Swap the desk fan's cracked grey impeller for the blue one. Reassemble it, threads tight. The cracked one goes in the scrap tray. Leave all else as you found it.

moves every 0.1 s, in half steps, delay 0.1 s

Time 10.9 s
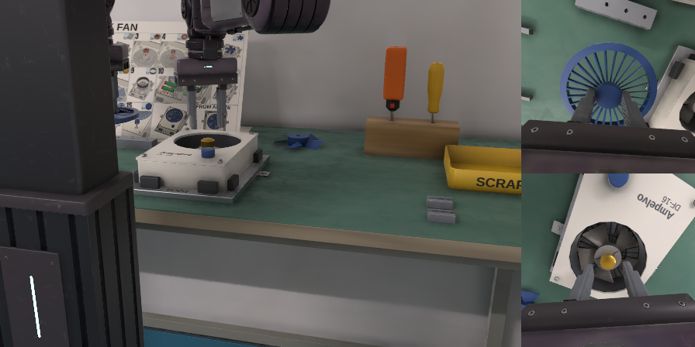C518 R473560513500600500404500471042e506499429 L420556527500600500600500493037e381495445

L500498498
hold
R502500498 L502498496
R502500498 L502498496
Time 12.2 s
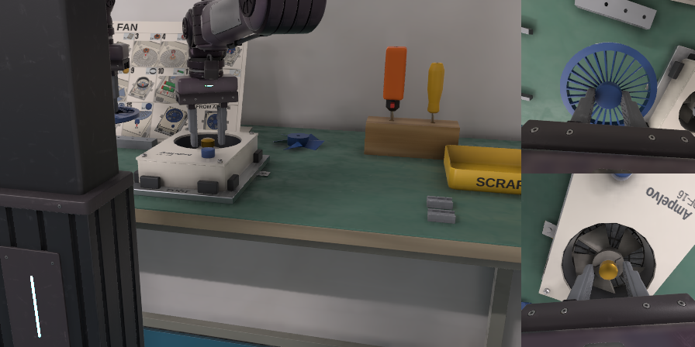C518 R473569513500600500404500471042e505499430 L420555526500600500600500493037e380495445

hold
R500498498500500500460
R500498498500500500460
R500498498500500500460
hold
R500500498502500500461
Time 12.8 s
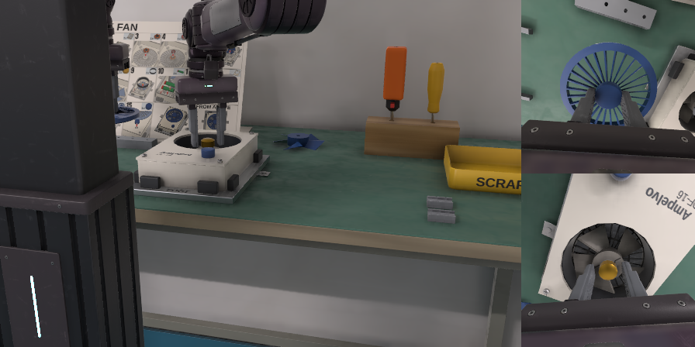C518 R473569513500600500404500471032e505499430 L420556526500600500600500493037e381495445

hold
hold
hold
R500500498500474500500
R500500498500432500500
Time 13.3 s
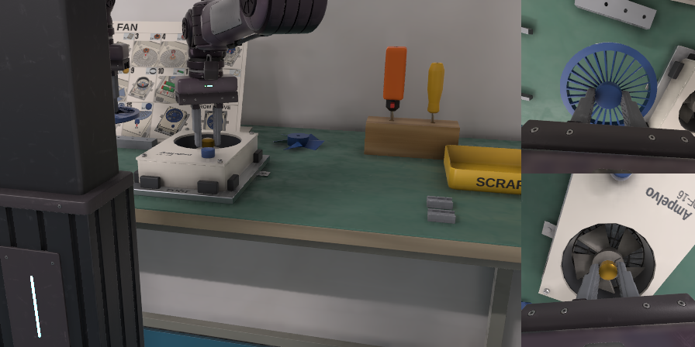C518 R473569513500600500405500469025e505499430 L420556526500600500600500493037e381495445

R500500498500402500500
R500500498500392500500
R500500498500392500500
R500500498500394500500
